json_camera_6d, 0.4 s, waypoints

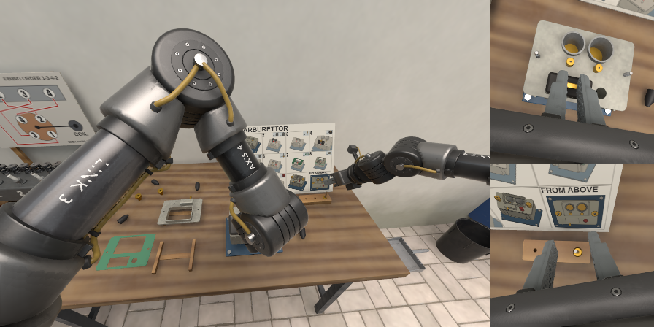R 339 69 724, -18 28 94, 95 -20 24, 38. L 12 174 560, -4 25 97, 100 -5 5, 13. Base. Camera 1476, 0 -77 -63
{"right": {"position": [0.339, 0.069, 0.724], "rotation": [-0.253, -0.940, 0.227, 0.951, -0.198, 0.240], "gripper": 0.038}, "left": {"position": [0.012, 0.174, 0.560], "rotation": [-0.063, -0.966, 0.251, 0.997, -0.050, 0.055], "gripper": 0.013}, "base": [0.000, 0.000, 0.000]}

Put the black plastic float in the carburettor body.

{"right": {"position": [0.339, 0.069, 0.724], "rotation": [-0.253, -0.940, 0.227, 0.951, -0.198, 0.240], "gripper": 0.038}, "left": {"position": [0.012, 0.191, 0.574], "rotation": [-0.063, -0.966, 0.250, 0.997, -0.051, 0.055], "gripper": 0.000}, "base": [0.000, 0.000, 0.000]}
